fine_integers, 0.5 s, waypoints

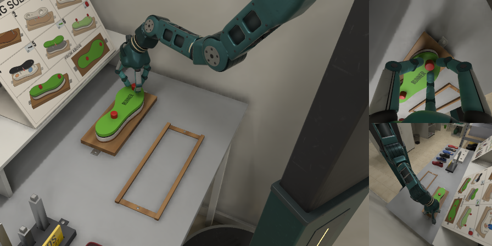R 552 121 76, 0 0 -100, -72 -70 0, 31, tips 0 -26 152, 20 11 152, -20 12 152. Base. Camera -366 593 934, 57 -43 -71, -54 -84 8
55235,12117,7568,-28923,12257,52,3119,0,-2560,15172,1977,1141,15157,-2015,1163,15170,0,0,0

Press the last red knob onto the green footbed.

55263,12050,10978,-28624,10966,-1383,3552,0,-2622,15222,2182,1255,15166,-2204,1226,15190,-6,0,2
